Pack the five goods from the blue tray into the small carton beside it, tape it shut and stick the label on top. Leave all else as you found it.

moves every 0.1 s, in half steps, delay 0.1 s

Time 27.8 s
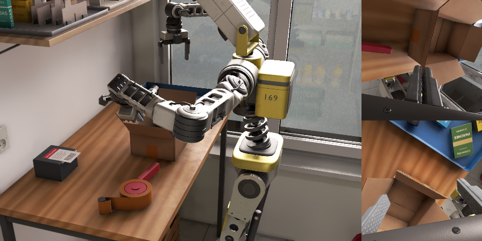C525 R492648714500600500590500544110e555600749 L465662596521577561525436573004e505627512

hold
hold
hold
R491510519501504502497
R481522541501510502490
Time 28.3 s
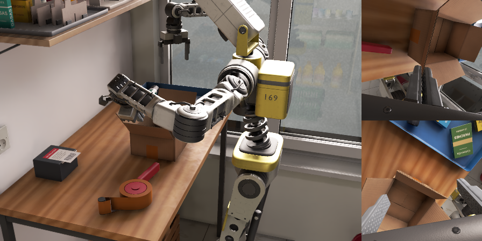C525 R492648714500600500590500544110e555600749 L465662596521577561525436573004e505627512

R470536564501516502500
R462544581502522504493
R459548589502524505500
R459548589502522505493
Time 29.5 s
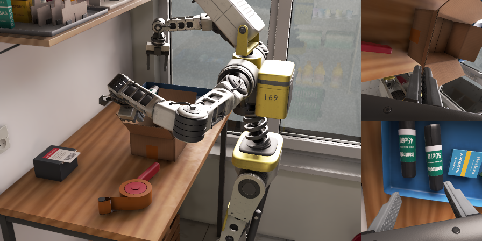C525 R469676765493600505600507500070e544615751 L465662596521577561525436573004e505627512

R465572564502522505500
R475582547501520508500
R485576524502516505500
R493558508502510504500
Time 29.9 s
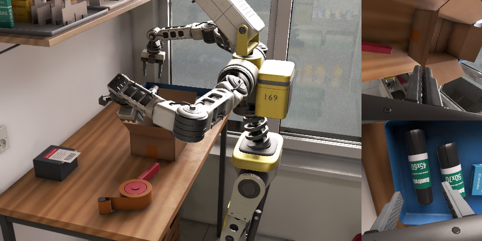C525 R462691779491599508598511484064e533625747 L465662596521577561525436573004e505627512

R497532499
hold
hold
hold
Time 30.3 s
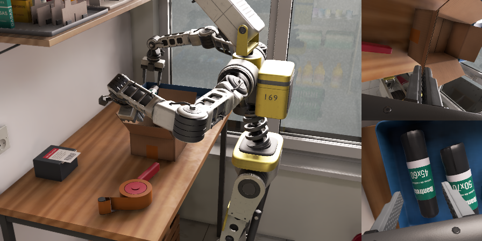C525 R461699780489599509597512480064e531630746 L465662596521577561525436573004e505627512

R496520500500502500500
R493542503
R491562504
R491568504
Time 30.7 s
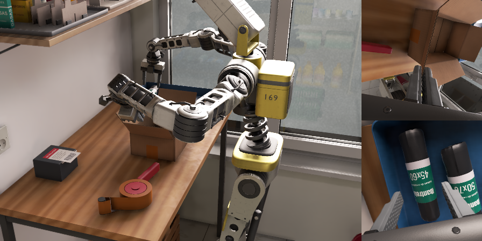C525 R461703781489599509597512479064e529633745 L465662596521577561525436573004e505627512

R493562503
R495546504
R497524503
R498508501
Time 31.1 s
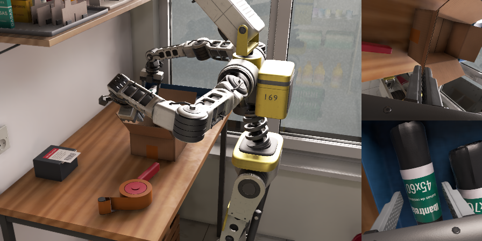C525 R459715782490599509597512479064e523643739 L465662596521577561525436573004e505627512

hold
R500500500500502500462
hold
R500500500500500500500
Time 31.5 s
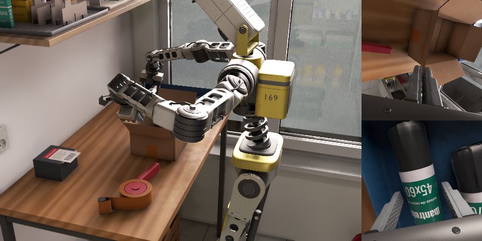C525 R459716782489599509597512479063e522644737 L465662596521577561525436573004e505627512

hold
R500500500
hold
hold
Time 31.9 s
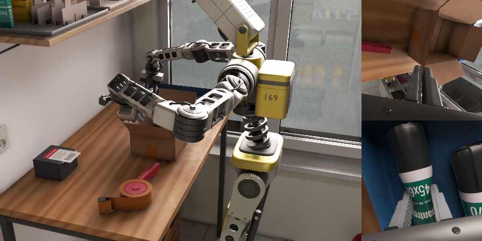C525 R459716782489599509597512479028e522644737 L465662596521577561525436573004e505627512

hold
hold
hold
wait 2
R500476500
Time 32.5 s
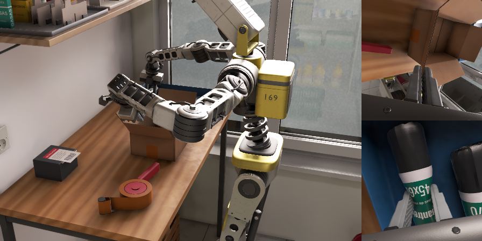C525 R459716782489599509597512479028e522644737 L465662596521577561525436573004e505627512

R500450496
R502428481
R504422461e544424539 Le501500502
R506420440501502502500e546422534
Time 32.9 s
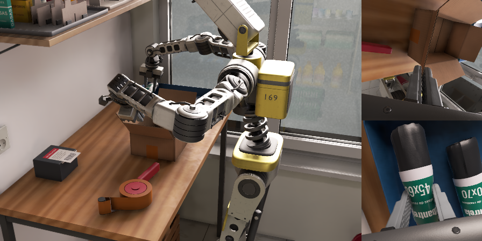C525 R459705779489599509597512479035e527636743 L465662596521577561525436573004e505627512

R507424424e544430524
R508428415499502503500e538438516
R506430412
R506428412498502501500
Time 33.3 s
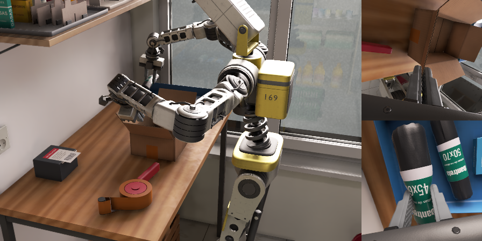C525 R461689763487599510596515477028e536621748 L465662596521577561525436573004e505627512

R507428413500502500500
R508432411501502502500
R507440404499502503500
R506456398499502503500
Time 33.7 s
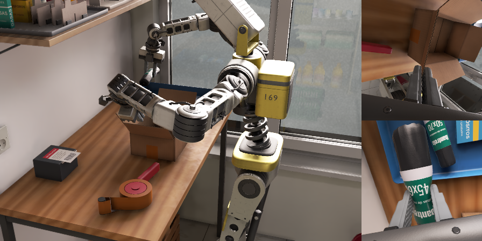C525 R462675744486598511596516476028e540611748 L465662596521577561525436573004e505627512

R508474393500502500500
R509488390500504500500e478472475
R509494388e473472470
R509498388499502503500e470476468
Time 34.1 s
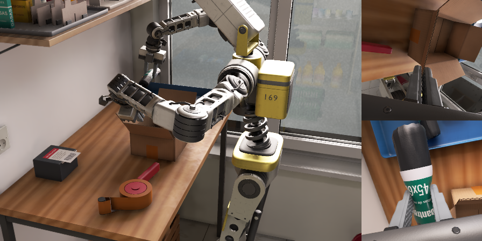C525 R464669721485598511595517474028e538605744 L465662596521577561525436573004e505627512

R508500387499502503500e464478464
R509504388e459480457
R509510388501502502500
R508522393
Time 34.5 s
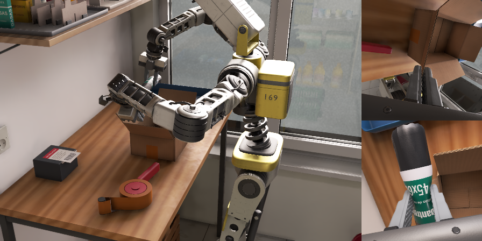C525 R466670698484598512594518472028e531600736 L465662596521577561525436573004e505627512

R509534395499502503500
R509546399
R508552402499502503500
R506546416
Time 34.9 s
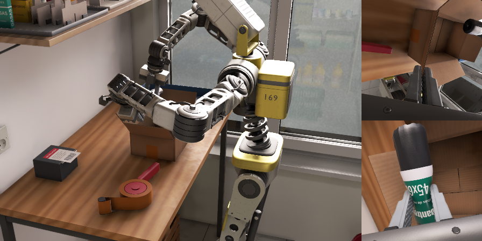C525 R468678675483598512594520471028e520599724 L465662596521577561525436573004e505627512

R504536437e468508449
R503520463500502500500
R502508486
hold
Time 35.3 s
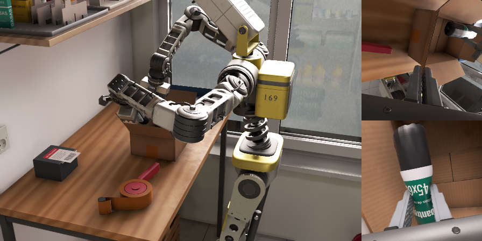C525 R469685664482598513593521470028e512601713 L465662596521577561525436573004e505628512

hold
hold
hold
hold
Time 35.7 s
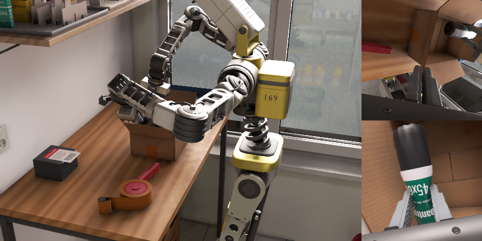C525 R469685664482598513593521470028e512602713 L465662596521577561525436573004e505628512

hold
hold
hold
hold
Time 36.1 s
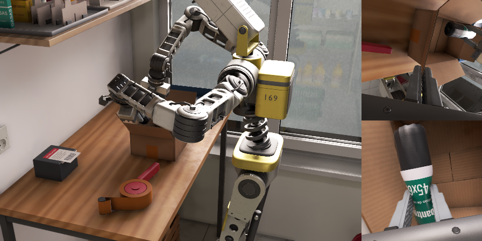C525 R469685664482598513593521470028e512602713 L465662596521577561525436573004e505628512

hold
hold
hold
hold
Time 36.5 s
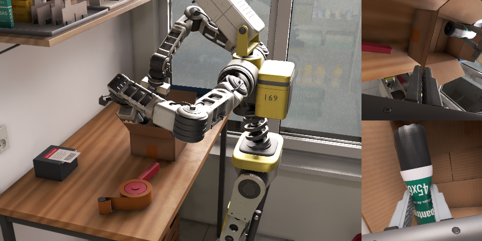C525 R469685664482598513593521470028e512602713 L465662596521577561525436573004e505628512

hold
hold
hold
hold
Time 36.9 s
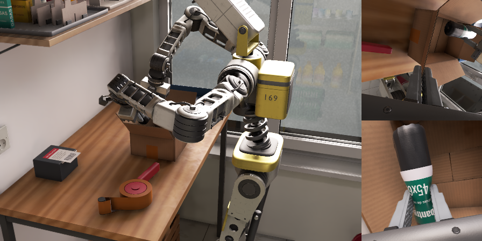C525 R469685664482598513593521470028e512602713 L465662596521577561525436573004e505628512

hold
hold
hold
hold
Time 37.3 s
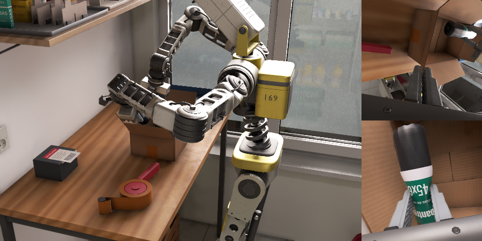C525 R469685664482598513593521470028e512602713 L465662596521577561525436573004e505628512

R500520500
R500544500
R500572500
R497590499
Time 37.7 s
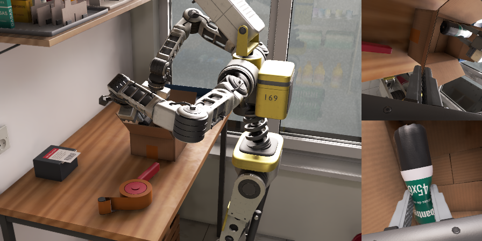C525 R469691664482598513593521470028e511604713 L465662596521577561525436573004e505628512

R500596500
R500586500
R500564500
R500542500498500501524
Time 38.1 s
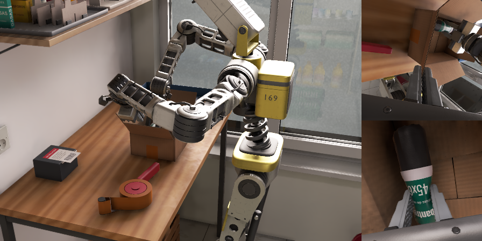C525 R468710664483598513593520470028e506615710 L465662596521577561525436573004e505628512

R500520500
R500506500
hold
hold
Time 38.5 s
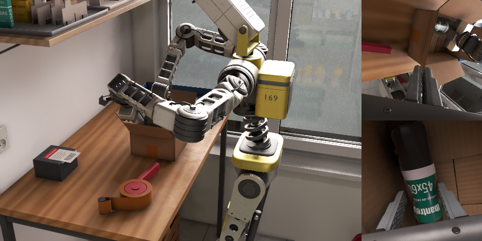C525 R469714663482598512593521470051e505619709 L465662596521577561525436573004e505627512

hold
hold
hold
hold
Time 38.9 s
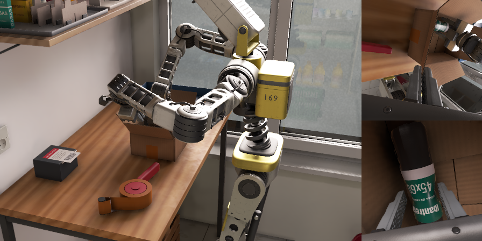C525 R469714663482598512593521470051e505619709 L465662596521577561525436573004e505628512

hold
R504478498
R508452494e509462500
R513424490
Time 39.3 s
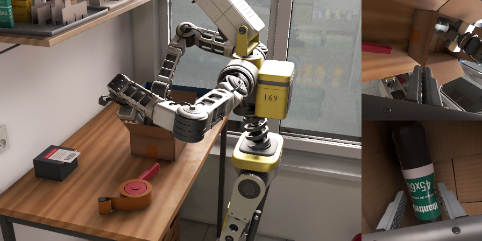C525 R469711663482598512593521470052e505618710 L465662596521577561525436573004e505628512

R518408492502498499500
R521404512501490497500
R521410537502480495500
R521430565502470495500
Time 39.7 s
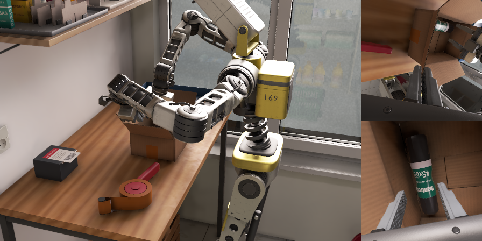C525 R473692664483598512595520475052e510606713 L465662596521577561525436573004e505627512

R521448585503464492500
R519456595502460490500
R519456595502458490503e572492575
R519456595503458492500e574496567
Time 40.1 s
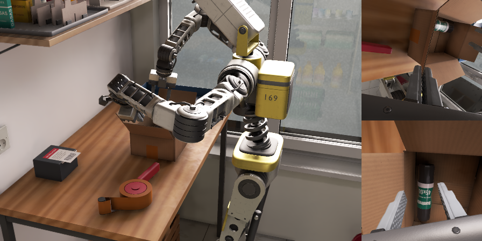C525 R477680682485598509599515501052e523601730 L465662596521577561525436573004e505628512

R520460596505458491504e574504561
R521472600504456489500e575514558
R522484602502456490504e572522553
R524504601501454493500e570532547
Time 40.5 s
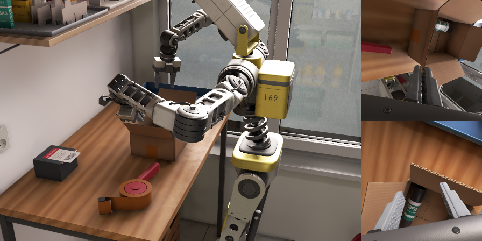C525 R481673703489599506594508532062e539602743 L465662596521577561525436573004e505627512

R526520600501454493506e565536541
R526534596501456493500
R527544593501458493508
R528552591501458493500
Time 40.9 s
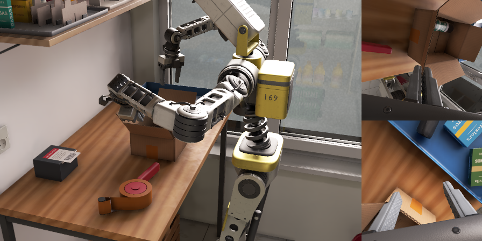C525 R487678724492600503579504561076e554609753 L465662596521577561525436573004e505627512

R527552589500458496508
R527552589500456496500
R528552591499456494507
R527552589499458494500
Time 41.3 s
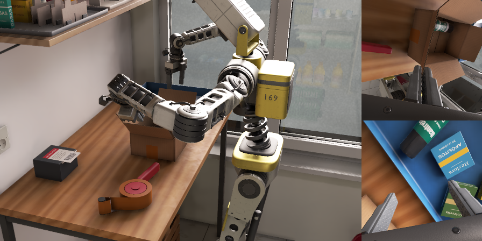C525 R493689743496600501557502582091e564618757 L465662596521577561525436573004e505627512

R527548584500462496503
R522538567500468496500e515524504
R514526546501476497500e508522503
R506514524e501516502
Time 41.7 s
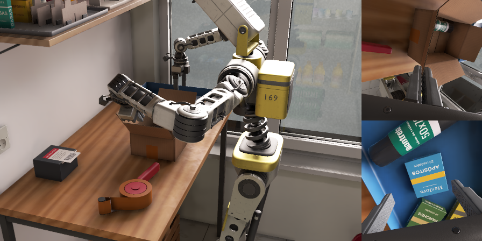C525 R498698759500600499534501594094e568624758 L465662596521577561525436573004e505627512

R501504508
hold
hold
R499522498
R500544496
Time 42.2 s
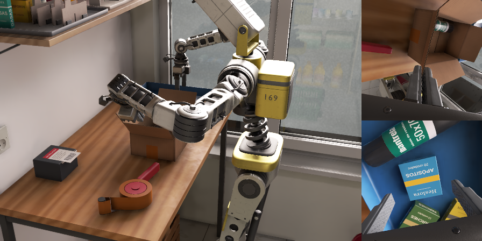C525 R499699761500600500531500595094e569626759 L465662596521577561525436573004e505627512

R500564496
R499572498
R501566497
R500548500
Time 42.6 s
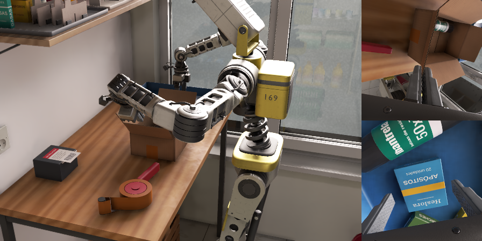C525 R499712761500600500531500595094e566629759 L465662596521577561525436573004e505627512

R500524500
hold
hold
R500500500500500500496
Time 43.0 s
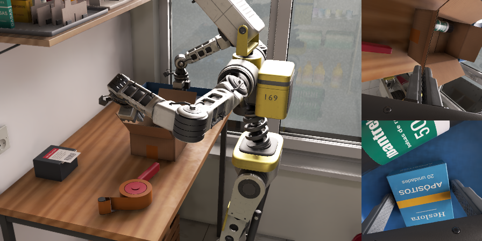C525 R499718760500600500531500595094e564631758 L465662596521577561525436573004e505627512

hold
R500500500500500500496
hold
R500500500500500500496
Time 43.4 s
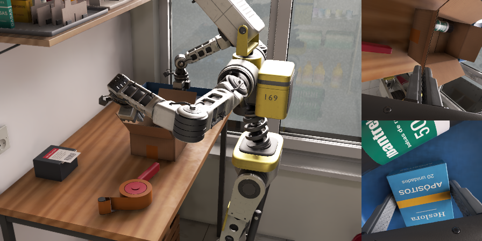C525 R499718760500600500531500595086e564631758 L465662596521577561525436573004e505627512

hold
R500500500500500500496
hold
R500500500500500500496
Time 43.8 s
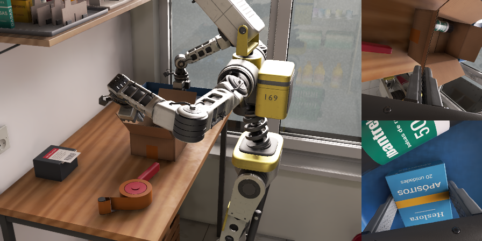C525 R499718760500600500531500595078e564631758 L465662596521577561525436573004e505627512

hold
R500500500500500500496
hold
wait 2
R500476500
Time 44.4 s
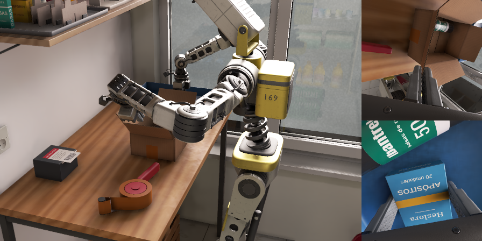C525 R499718760500600500531500595075e564631758 L465662596521577561525436573004e505627512

R498450496500502500506
R497426479500512500500
R498416457499524498500e515472500
R497414435499536498500e508470499
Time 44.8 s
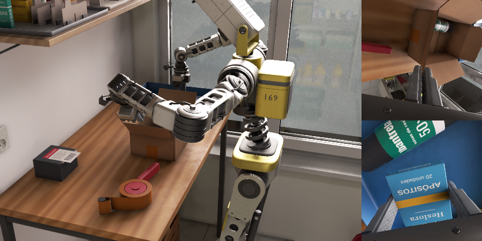C525 R498707758499600500537500593075e567629759 L465662596521577561525436573004e505627512

R495422421499544498500
R494428415500546500500
R494428415500546500500
R495428417499548498500
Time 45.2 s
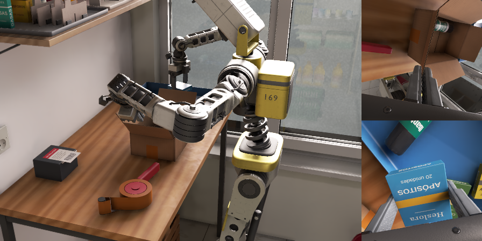C525 R498690741500600501564500577075e567623758 L465662596521577561525436573004e505627512

R492428416497548499500
R492430416498548501500e467456486
R495434412500548500500e461454482
R495446406500550500500e453458479
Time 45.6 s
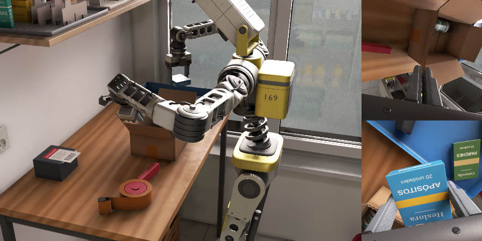C525 R496674723500600500586500550075e561616756 L465662596521577561525436573004e505627512

R493462398497550499500e444460473
R491484394498550501500e437462467
R493506393500548500500e430468462
R493530398498548501500e426478457
